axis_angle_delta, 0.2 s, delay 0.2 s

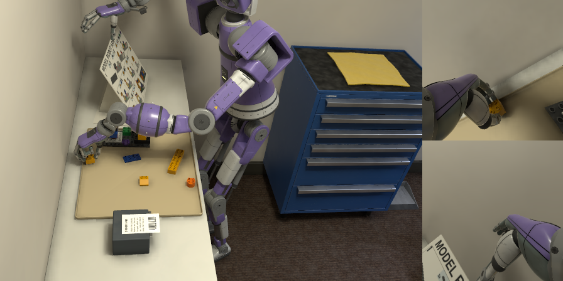R 476 -275 1206, 39 0 -92, 92 0 39, 96, tips 15 -12 123, 21 106 124, 4 106 125, -13 107 122. L 628 71 894, 0 0 -100, -97 22 0, 27, tips 16 -27 124, 23 -70 125, 6 -68 125, -10 -42 58. Base. Camera 905 1318 1990, -42 -66 -62, -88 46 11

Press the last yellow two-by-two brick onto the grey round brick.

right position: -0.1 0.0 0.1; thumb: 0.0 0.0 0.0; ring: 0.0 0.0 0.0
left position: -3.9 -3.0 4.9; rotation: -0.01 -0.04 -1.00 4.5; gripper: 1.3; thumb: -0.1 -1.2 -0.2; index: 0.0 0.5 -0.1; middle: 0.0 0.8 -0.3; ring: 0.0 -0.1 -0.2
base: 0.0 0.0 0.0
